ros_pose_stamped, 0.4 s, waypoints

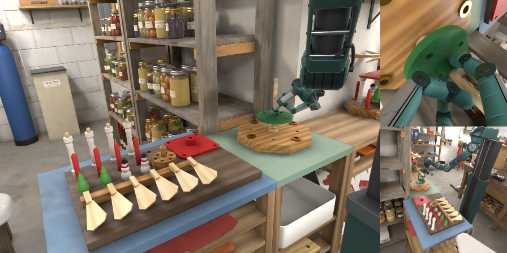R 509 -255 903, 53 48 -70, 54 46 71, 31, tips 0 29 106, 16 9 156, -20 11 157. Base. Camera -216 317 1213, 88 -30 -36, -35 -94 -6
pose: {position: {x: 0.5089, y: -0.2550, z: 0.9035}, orientation: {x: 0.384, y: 0.840, z: 0.353, w: 0.151}}
gripper: {position: 0.0308}
thumb: {thumb_x: 0.0000, thumb_y: 0.0294, thumb_z: 0.1063}
index: {index_x: 0.0164, index_y: 0.0095, index_z: 0.1559}
middle: {middle_x: -0.0197, middle_y: 0.0114, middle_z: 0.1570}
base: {forward: 0.0000, left: 0.0000, turn_left: 0.000}

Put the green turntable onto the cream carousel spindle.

pose: {position: {x: 0.5079, y: -0.2523, z: 0.8788}, orientation: {x: 0.442, y: 0.810, z: 0.341, w: 0.179}}
gripper: {position: 0.0157}
thumb: {thumb_x: 0.0000, thumb_y: 0.0291, thumb_z: 0.1058}
index: {index_x: 0.0101, index_y: 0.0065, index_z: 0.1536}
middle: {middle_x: -0.0133, middle_y: 0.0082, middle_z: 0.1548}
